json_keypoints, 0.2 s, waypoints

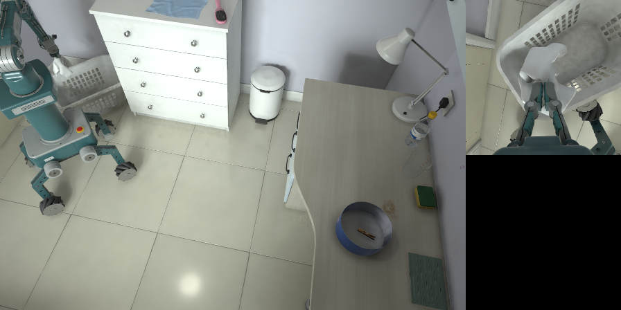R 198 545 544, 6 41 -91, 89 -43 -13, 2. Base. Camera 295 -1592 2079, 28 46 -84, 86 -51 0
{"arm": {"points": [190.7, 496.4, 653.4, 187.9, 549.9, 545.4, 207.4, 540.6, 542.5]}, "base": [0.0, 0.0, 0.000]}

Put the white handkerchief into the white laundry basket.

{"arm": {"points": [193.0, 501.3, 598.3, 190.9, 555.0, 490.5, 208.9, 546.7, 487.9]}, "base": [0.1, -0.1, 0.000]}
